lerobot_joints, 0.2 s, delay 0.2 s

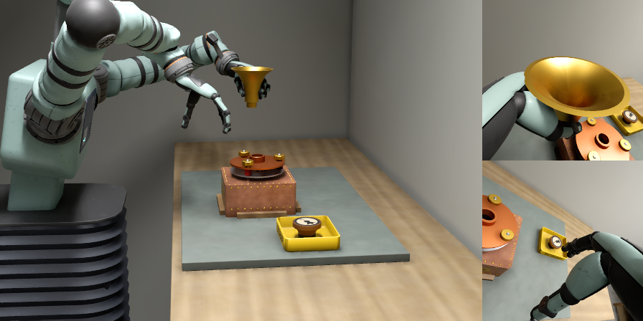R joints 153 84 -114 140 -122 103 -103, 397 -222 1073, 0 0 -100, 87 -50 0, 81, tips 12 -11 103, 20 89 104, 6 90 105. L joints 91 62 -55 118 83 -59 122, 519 0 1107, -2 -80 -60, -100 0 3, 27, tips 13 -19 105, 20 -58 106, 5 -60 105. Torso joints 186. Base. Camera 349 -1661 1363, 8 97 -25, 100 -9 -1
{"right_j1.pos": 153.3, "right_j2.pos": 83.6, "right_j3.pos": -113.6, "right_j4.pos": 140.4, "right_j5.pos": -121.9, "right_j6.pos": 103.4, "right_j7.pos": -103.1, "right_grip.pos": 100, "right_thumb_x.pos": 12.5, "right_thumb_y.pos": -10.6, "right_thumb_z.pos": 103.1, "right_index_x.pos": 20.3, "right_index_y.pos": 89.0, "right_index_z.pos": 104.4, "right_middle_x.pos": 5.7, "right_middle_y.pos": 89.6, "right_middle_z.pos": 105.3, "left_j1.pos": 91.2, "left_j2.pos": 61.9, "left_j3.pos": -54.6, "left_j4.pos": 117.7, "left_j5.pos": 83.0, "left_j6.pos": -58.9, "left_j7.pos": 122.2, "left_grip.pos": 34, "left_thumb_x.pos": 13.3, "left_thumb_y.pos": -19.1, "left_thumb_z.pos": 104.6, "left_index_x.pos": 20.0, "left_index_y.pos": -58.5, "left_index_z.pos": 105.6, "left_middle_x.pos": 4.9, "left_middle_y.pos": -59.6, "left_middle_z.pos": 105.1, "t1.pos": 186.2, "forward.pos": 0.0, "left.pos": 0.0, "turn_left.pos": 0.0}

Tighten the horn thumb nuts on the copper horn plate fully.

{"right_j1.pos": 153.3, "right_j2.pos": 83.6, "right_j3.pos": -113.7, "right_j4.pos": 140.4, "right_j5.pos": -121.9, "right_j6.pos": 103.4, "right_j7.pos": -103.1, "right_grip.pos": 100, "right_thumb_x.pos": 12.5, "right_thumb_y.pos": -10.3, "right_thumb_z.pos": 103.0, "right_index_x.pos": 20.2, "right_index_y.pos": 88.2, "right_index_z.pos": 104.6, "right_middle_x.pos": 5.7, "right_middle_y.pos": 89.5, "right_middle_z.pos": 105.2, "left_j1.pos": 90.9, "left_j2.pos": 58.8, "left_j3.pos": -55.7, "left_j4.pos": 117.4, "left_j5.pos": 79.2, "left_j6.pos": -59.7, "left_j7.pos": 125.2, "left_grip.pos": 15, "left_thumb_x.pos": 14.6, "left_thumb_y.pos": -32.2, "left_thumb_z.pos": 101.5, "left_index_x.pos": 19.0, "left_index_y.pos": -53.3, "left_index_z.pos": 104.5, "left_middle_x.pos": 5.4, "left_middle_y.pos": -51.9, "left_middle_z.pos": 102.4, "t1.pos": 186.2, "forward.pos": 0.0, "left.pos": 0.0, "turn_left.pos": 0.0}
